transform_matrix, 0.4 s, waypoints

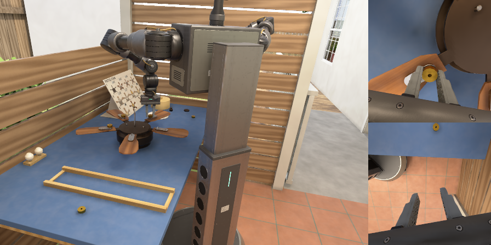R 426 -350 1067, 0 0 -100, 90 -45 0, 40. L 413 160 888, 0 0 -100, 27 96 0, 27. Base. Camera -897 661 1436, 80 -45 -39, -47 -88 6
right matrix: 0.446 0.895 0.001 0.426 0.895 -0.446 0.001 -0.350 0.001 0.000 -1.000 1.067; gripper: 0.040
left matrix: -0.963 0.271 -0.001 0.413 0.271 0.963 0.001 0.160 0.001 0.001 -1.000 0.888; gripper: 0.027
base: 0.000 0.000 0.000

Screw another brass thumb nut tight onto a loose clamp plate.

right matrix: 0.445 0.895 0.001 0.426 0.895 -0.445 0.000 -0.350 0.001 0.001 -1.000 1.067
left matrix: -0.281 0.960 0.001 0.413 0.960 0.281 0.002 0.159 0.001 0.001 -1.000 0.888; gripper: 0.015
